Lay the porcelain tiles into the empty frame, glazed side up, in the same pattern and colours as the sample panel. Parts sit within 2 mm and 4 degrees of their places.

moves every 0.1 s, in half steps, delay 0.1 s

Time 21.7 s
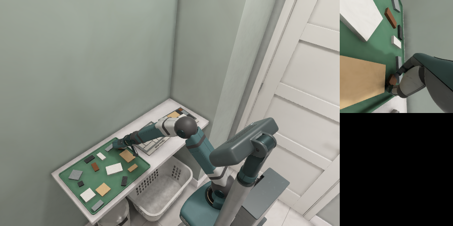C541 R442772479499587548400500497011t515529625i515567625m507544568e529667423

R498486506473528501500
R501480508477526502500t501505499
R507472514483522504500
R527460536491520505500
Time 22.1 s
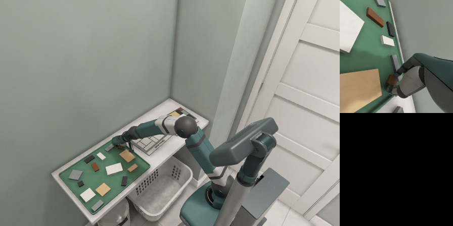C541 R442769479505595532401500516012t515528625i515567625m507544567e530667423

R552454559498520506500
R567462576501520506500
R573474584502520504500
R573486587502522504500
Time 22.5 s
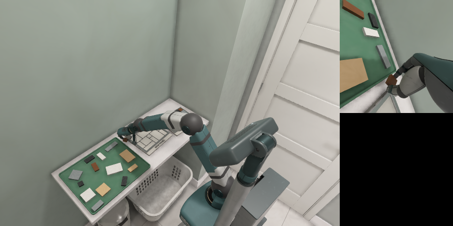C541 R451761490506596527405497530012t515528625i515567625m507544567e536664425

R575490588503522505500
R576494590503522505500
R576500590502522504500
R575506588502522504500
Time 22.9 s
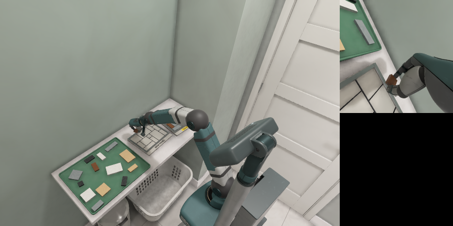C541 R466759508507596528411493545012t515528625i515567625m507544567e542662430

R576510587505520504500
R571514580505520504500
R562520570505516504500
R543526549503512503500
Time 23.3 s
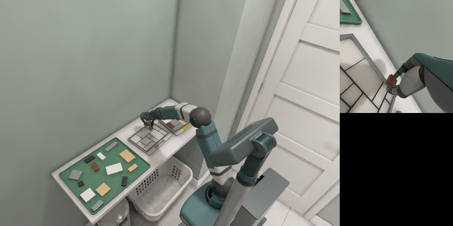C541 R481761525508596528419489558012t515528625i515567625m507544567e546665437

R525524529502506501500
R513516513
hold
R502500501500500500500
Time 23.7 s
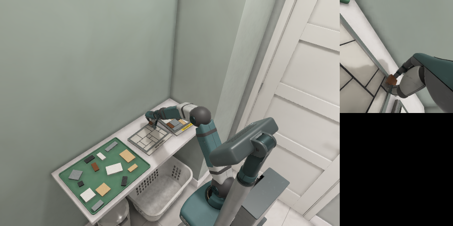C541 R487765532509595529423488562012t515528625i515567625m507544567e547667441

hold
R501500498
R501506498
R501512498499502502500
R501514498
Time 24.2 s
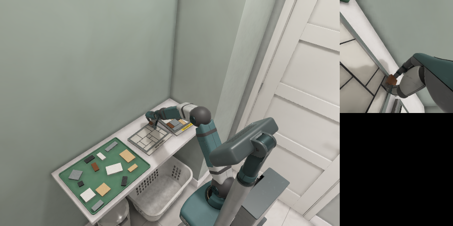C541 R488766532509595529423488562012t515528625i515567625m507544567e547667441

R503512500
hold
R500502500
hold
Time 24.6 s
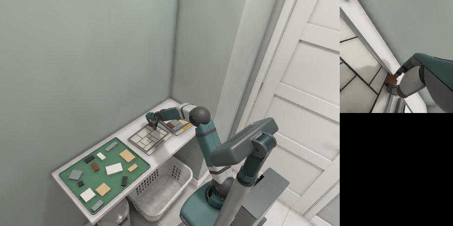C541 R488768532508596528423488563012t515528625i515567625m507544567e547668442

hold
Rt501504499i501496499
R500498500498500499500t500501500i500499500
Rt500499500i500501500
R500494500498500499500t500497500i500503500
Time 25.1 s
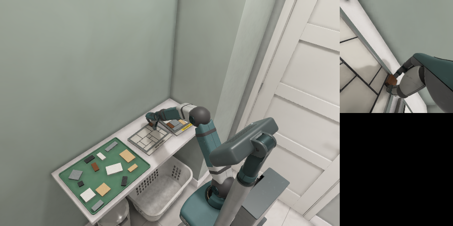C541 R488768532509596528423489563013t515528625i515567626m507544567e547668442

R497480495t500495500i500505500
R490466484496500502500t500483500i500516500m500500502
R476466454492500504500t500479500i500519500m500500505
R461472428488502508500m500500505
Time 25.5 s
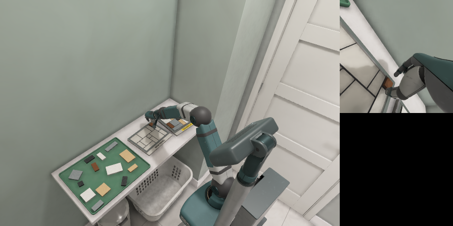C541 R487765530509596526423489563021t515522625i515573626m507544568e547667440

R451482412487502510500t500491499m500500504
R446486408485500508500i500502500
R446490408485500508500m500500502
R447492407484502510500
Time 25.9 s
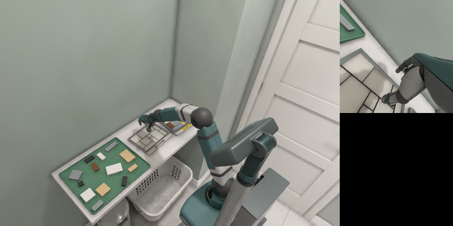C541 R476760511502599516424491565045t515506624i515588626m507543573e547661432

R446494406485500508500
R446494406485500508500
R446498406487500510500
R444498404487500510500
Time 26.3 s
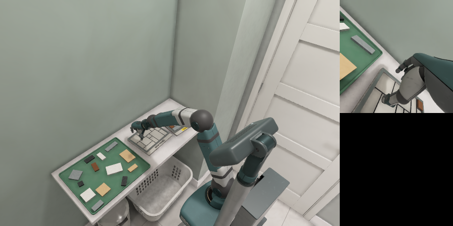C541 R465759492496600506425493566046t515505624i515588626m507543574e545658424

R444498404487498510500
R444498404485498508500
R446500406485498508500
R444500404485498508500
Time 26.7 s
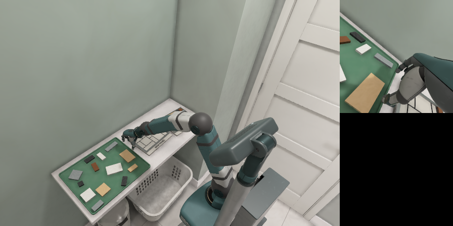C541 R454758472489599496425494566046t515505624i515588626m507544574e543657418

R446502403487498510500
R447502404487498510500
R447504404487500510500
R446504406484500510500
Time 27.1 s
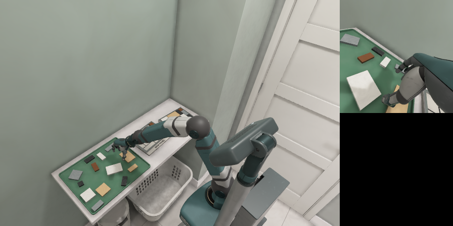C541 R443759452483598487425496566046t515505624i515588626m507544574e540657412

R446506403484500510500
R447506404485498511500
R449508405485498511500
R449510405484500510500
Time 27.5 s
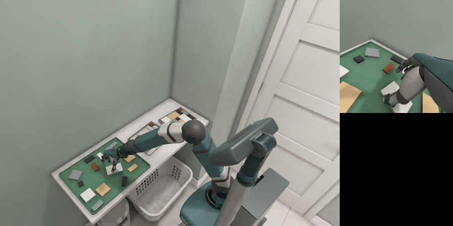C541 R432760432476594477425497566046t515505624i515588626m507544574e535658408

R447512404483500512500
R449514405484500513500
R449516408484502513500
R454522415483502512500
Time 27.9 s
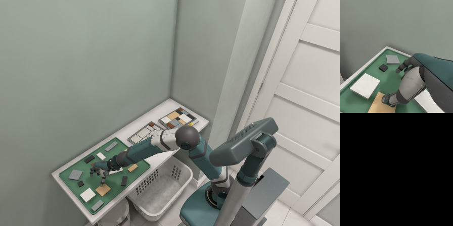C541 R420762413468589466425499566046t515505624i515588626m507544574e529662402

R465528432485502511500
R477528452491502508500
R488516477
R496506492499500502500
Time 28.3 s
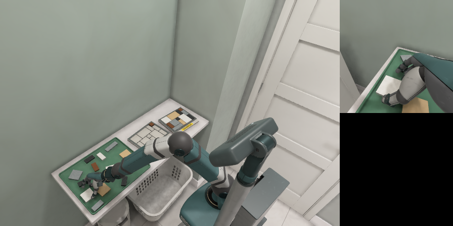C541 R414768400463583459426500567046t515505624i515588626m507544574e522666398

hold
hold
R500508500
R502518501
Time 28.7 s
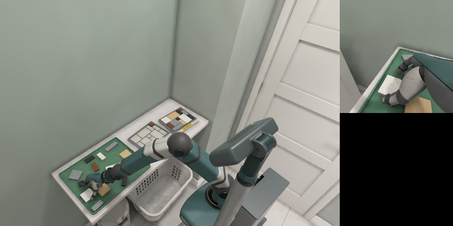C541 R413768400462583458426500567046t515505624i515588626m507544574e521667398

R502520501
R502518501
R500510500
hold
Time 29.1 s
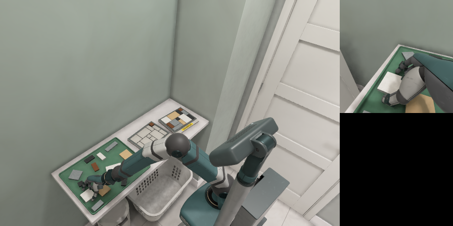C541 R413772400462583458426500567046t515505624i515588626m507544574e520669398

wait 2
Rt500513501i500489500
hold
Rt500511500i500490500
Rt500500499i500501500m500500499
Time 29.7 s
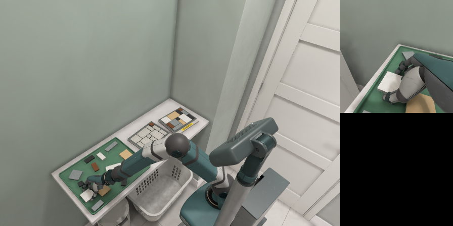C541 R413772400462583458426500567035t516512625i515581626m507544574e519669398

Rt500501499i501498499m500500497
hold
Rt500505500i500495500m500500497
Rt500506500i500495500m500500497
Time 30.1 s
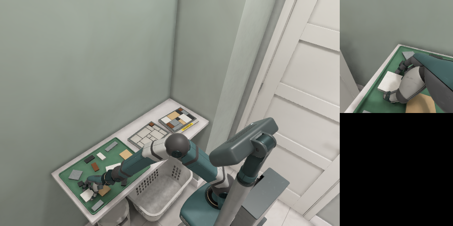C541 R413772400462583458426500567036t516512624i516581625m507544572e519669398

Rm500500497
Ri500494500m500500497
R502492501m500500497
R502480507
R505474522500504500500
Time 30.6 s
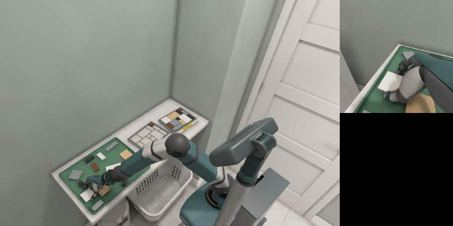C541 R413772400463583458426500567035t515513624i515581626m507544568e520669398

R510478545500508500500
R513488560500510500500
R515496567500512500500
R515502567500512500500
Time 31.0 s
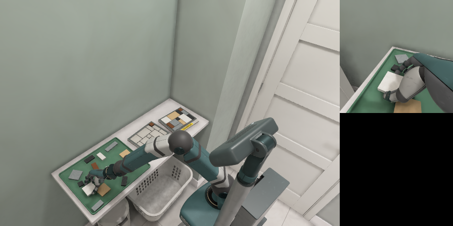C541 R415768406461583460428500570035t515513624i515581626m507544567e523666401

R515508567500512500500
R512516557500510500500
R509524542501506498500
R505522525505498494500
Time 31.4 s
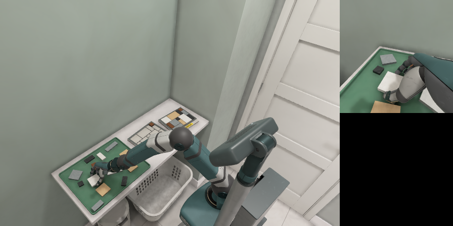C541 R418769421457583464435500576035t515513624i515581626m507544567e523667405

R499510510513488487500
R497500503517480483500
R496498499519476480500
R496500499521474481500
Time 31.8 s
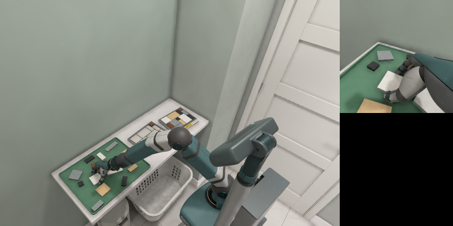C541 R418772424466588468430500572035t516512624i515580626m507544567e522668407

R496500499521474484500
R497500497520472485500
R495500496520472485500
R497500495520472488500
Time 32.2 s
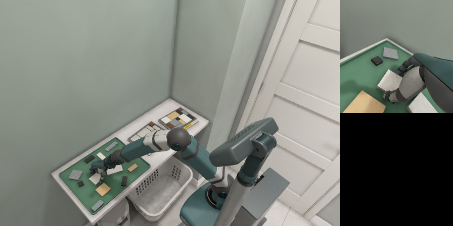C541 R418772424483596476417500557035t516512625i515580626m507544567e521669407

R497500495519472490500
R497500495520470491500t498506499
R497500495520470491500
R498500496521470494500
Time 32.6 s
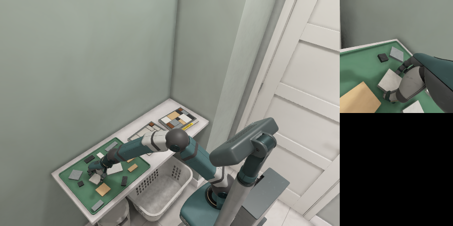C541 R418772424495599488407500538035t516513624i515581626m507544567e519670406

R498500496521470494500
R499500494521470494500
R499500494521470497500
R501500496521470499500
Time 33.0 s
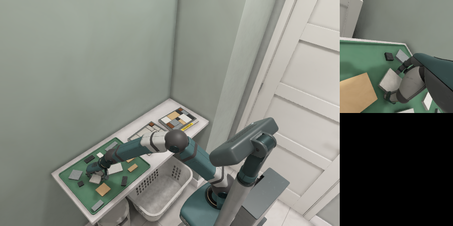C541 R418772423501600503401500516035t514513624i515581626m507544567e519671405

R501500496521470499500
R501500496521470499500
R501502496523472501500
R500500497
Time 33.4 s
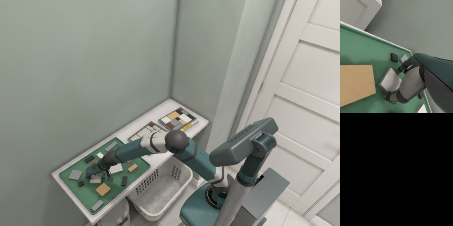C541 R418772423499598519400500495035t514513624i515581626m507544567e519670404

R500494500496506499500
R499490504483524499500
R499488504477530499500
R501486506480528499500t501506500
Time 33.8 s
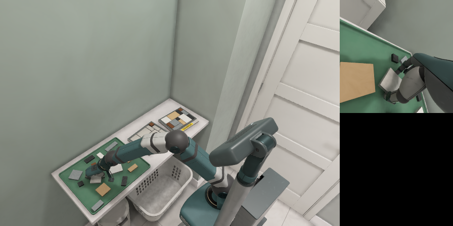C541 R418771423499598519400500495035t514513624i515581626m507544567e519670404

R504478508484524500500
R515468526489520501500
R533460554494518501500
R547462575499516502500
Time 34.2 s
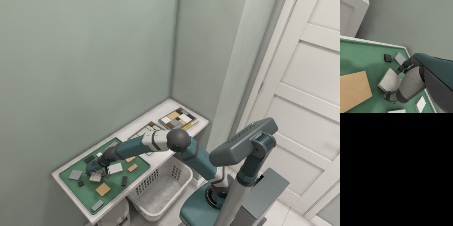C541 R419767425501600507401500513035t515513624i515581626m507544567e521668405

R553470586500516500500
R555480590500518500500
R555486593500520500500
R557490594500520500500
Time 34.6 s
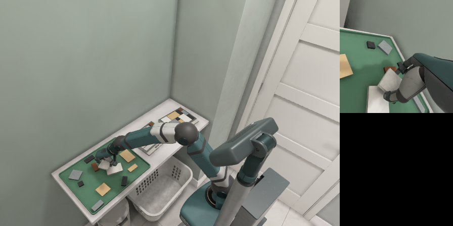C541 R429760442501600506403500525035t515513624i515581626m507544567e529663410

R558492593500518500500
R558494595502518501500
R558498595502520501500
R558500593500520500500
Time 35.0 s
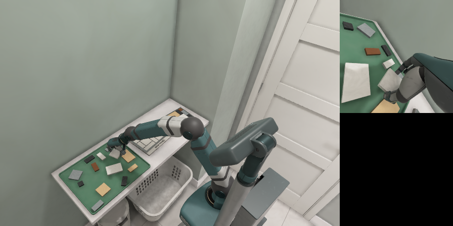C541 R441759460501600506408499539035t515513624i515581626m507544567e535660415

R558502593501520498500
R560506594501520498500
R558510595500520500500
R555514590502518501500
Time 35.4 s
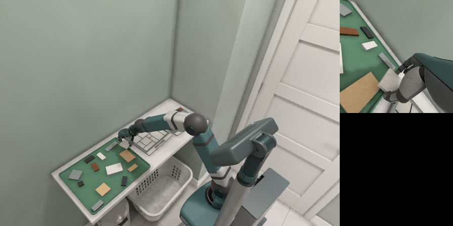C541 R451759477502600506414499550035t515513624i515581626m507544567e539660421

R550518578503516500500
R540520562501512498500
R526522540500508500500
R513518522
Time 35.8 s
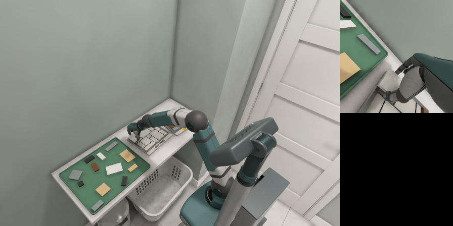C541 R462763495503600506421499561035t515513624i515581626m507544567e540662428

hold
R503500503
R502498501500500500500
hold
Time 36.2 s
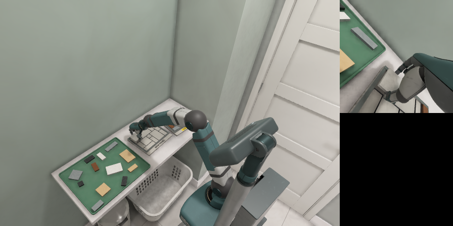C541 R464766498503600506422498563035t515513624i515581626m507544567e540663429

hold
R500506500503498500500
R498510499503496500500
R498512499
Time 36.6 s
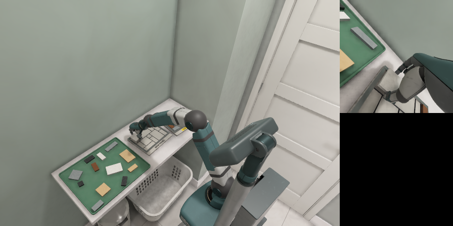C541 R464766498503600506422498562035t515513624i515581626m507544567e540664430

R500510500
hold
hold
R500500500
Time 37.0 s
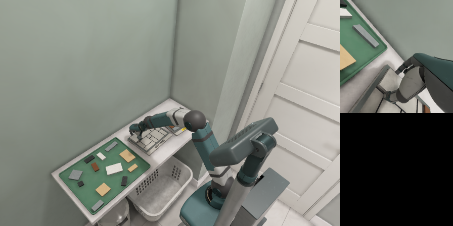C541 R464768498503600507421498562035t515513624i515581626m507544567e539664430

hold
Rt501504500i500496500
Rt500501500i500499500
Rt500499500i500501500
Rt500497500i500503500
Rt500496500i500503500
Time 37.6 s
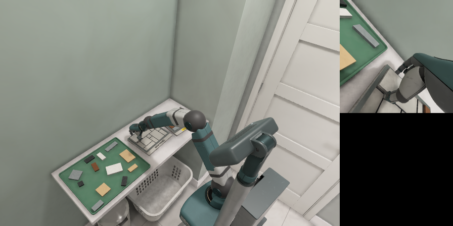C541 R464768498503600507421498562036t515512624i515582626m507544567e539664430

Rt500497500
R500498500m500500503
R500486500m500500505
R500476500m500500506
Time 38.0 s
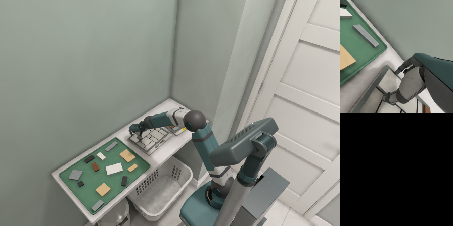C541 R464768498503600507421498562040t515509624i515584626m507544567e539664430

R501480498m500500505
hold
hold
hold
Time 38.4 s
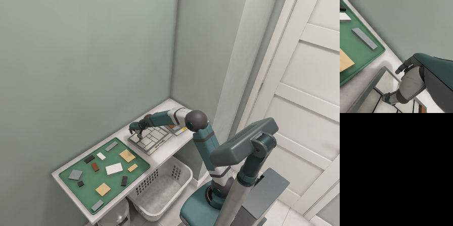C541 R464764498503600507421498562041t515508624i515584626m507543574e541663429

R491490492500498500500t500497500i500504500
R477478481500494500500
R457474461498490499500t500498500
R441480443498486499500
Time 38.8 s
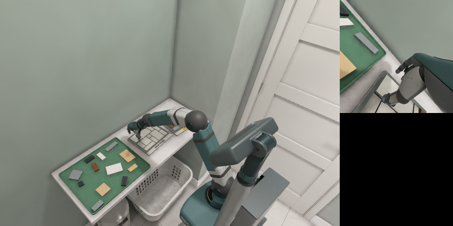C541 R461761495503600507420498559045t515506624i515588626m507543574e540662428

R429486433500484500500
R424488429499484502500
R422490428497484500500
R422494428497484500500
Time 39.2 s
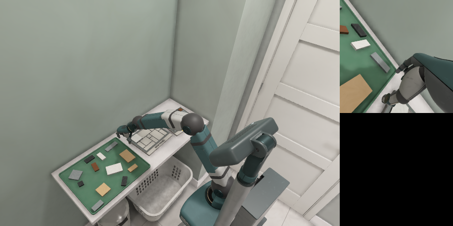C541 R446758482502600506413499550045t515506624i515588626m507543574e536663424

R421496426499484502500
R422498425499484502500
R421498426499484502500
R421502426500484500500
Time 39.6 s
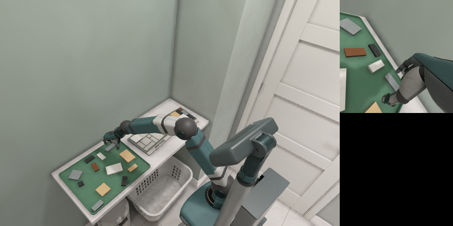C541 R430758467502600506408499539045t515506624i515588626m507543574e529666420

R421504426499484502500
R424504426497486500500
R424506426497486500500
R425508427499486502500
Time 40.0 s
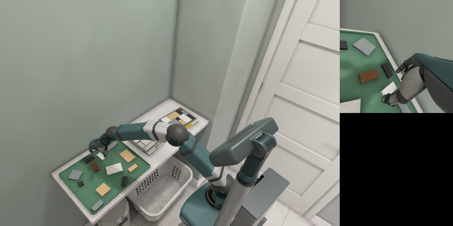C541 R414758452501600505404500529045t515506624i515588626m507543574e520673416

R424512429499488502500
R424514429499488502500
R427522431499488502500
R433528434499490502500
